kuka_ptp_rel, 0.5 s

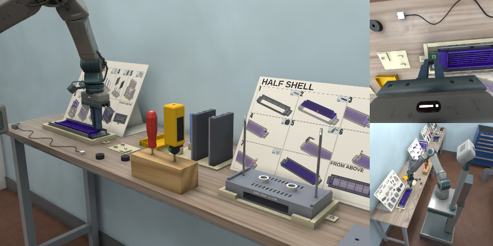R joints -125 -59 -129 117 -72 44 41, 487 -112 68, 0 0 -100, -4 100 0, 13. Torso joints 590. Base. Camera -268 -1297 442, 69 67 -26, 70 -72 -1

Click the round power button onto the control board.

PTP_REL {A1 -1.05, A2 -0.65, A3 -0.76, A4 0.27, A5 -1.36, A6 -0.63, A7 1.81}
GRIP(0.4)
